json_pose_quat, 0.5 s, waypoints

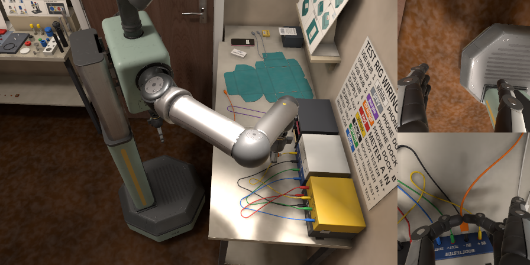R 458 -381 888, 4 6 -100, 44 89 7, 0, tips 0 -11 129, 23 92 138, 0 6 131, -23 85 141. L 97 254 470, 0 0 -100, 0 -100 0, 126, tips 0 76 145, 23 -74 147, 0 -74 147, -23 -74 147. Base. Camera -42 -901 1891, 21 58 -79, 93 -36 -2
{"right": {"position": [0.458, -0.381, 0.888], "rotation": [0.012, 0.228, 0.973, 0.033], "gripper": 0.000, "thumb": [0.000, -0.011, 0.129], "index": [0.023, 0.092, 0.138], "middle": [0.000, 0.006, 0.131], "ring": [-0.023, 0.085, 0.141]}, "left": {"position": [0.097, 0.254, 0.470], "rotation": [0.002, -1.000, -0.001, 0.002], "gripper": 0.126, "thumb": [0.000, 0.076, 0.145], "index": [0.023, -0.074, 0.147], "middle": [0.000, -0.074, 0.147], "ring": [-0.023, -0.074, 0.147]}, "base": [0.000, 0.000, 0.000]}

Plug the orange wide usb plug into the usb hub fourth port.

{"right": {"position": [0.451, -0.465, 0.915], "rotation": [0.009, 0.229, 0.973, 0.032], "thumb": [0.000, -0.008, 0.127], "index": [0.023, 0.091, 0.138], "middle": [0.000, 0.001, 0.128], "ring": [-0.023, 0.085, 0.142]}}
